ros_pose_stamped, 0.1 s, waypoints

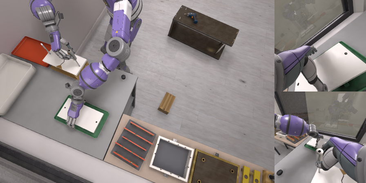R 441 141 1005, -26 46 -85, 87 49 0, 17, tips 15 31 124, 22 63 126, 4 62 125, -12 58 122. L 651 361 819, 0 0 -100, -94 -34 0, 96, tips 15 34 108, 21 -128 109, 4 -129 110, -12 -129 106. Base. Camera 557 739 1721, -28 -22 -94, -68 73 3
right_pose: {position: {x: 0.4409, y: 0.1411, z: 1.0045}, orientation: {x: -0.484, y: -0.831, z: -0.138, w: 0.237}}
right_gripper: {position: 0.0169}
right_thumb: {thumb_x: 0.0151, thumb_y: 0.0307, thumb_z: 0.1237}
right_index: {index_x: 0.0217, index_y: 0.0630, index_z: 0.1257}
right_middle: {middle_x: 0.0036, middle_y: 0.0623, middle_z: 0.1252}
right_ring: {ring_x: -0.0124, ring_y: 0.0580, ring_z: 0.1216}
left_pose: {position: {x: 0.6509, y: 0.3606, z: 0.8194}, orientation: {x: 0.817, y: -0.576, z: 0.000, w: 0.000}}
left_gripper: {position: 0.0960}
left_thumb: {thumb_x: 0.0151, thumb_y: 0.0345, thumb_z: 0.1080}
left_index: {index_x: 0.0211, index_y: -0.1277, index_z: 0.1087}
left_middle: {middle_x: 0.0039, middle_y: -0.1287, middle_z: 0.1100}
left_ring: {ring_x: -0.0123, ring_y: -0.1290, ring_z: 0.1063}
base: {forward: 0.0000, left: 0.0000, turn_left: 0.000}

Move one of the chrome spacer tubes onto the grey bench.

right_pose: {position: {x: 0.4401, y: 0.1419, z: 1.0203}, orientation: {x: -0.480, y: -0.833, z: -0.138, w: 0.236}}
right_gripper: {position: 0.0027}
right_thumb: {thumb_x: 0.0170, thumb_y: 0.0449, thumb_z: 0.1195}
right_index: {index_x: 0.0209, index_y: 0.0528, index_z: 0.1225}
right_middle: {middle_x: 0.0040, middle_y: 0.0585, middle_z: 0.1238}
right_ring: {ring_x: -0.0124, ring_y: 0.0588, ring_z: 0.1216}
left_pose: {position: {x: 0.6508, y: 0.3607, z: 0.8195}, orientation: {x: 0.817, y: -0.576, z: 0.000, w: 0.000}}
left_thumb: {thumb_x: 0.0152, thumb_y: 0.0344, thumb_z: 0.1080}
left_index: {index_x: 0.0210, index_y: -0.1278, index_z: 0.1086}
left_middle: {middle_x: 0.0039, middle_y: -0.1287, middle_z: 0.1101}
base: {forward: 0.0000, left: -0.0002, turn_left: -0.001}
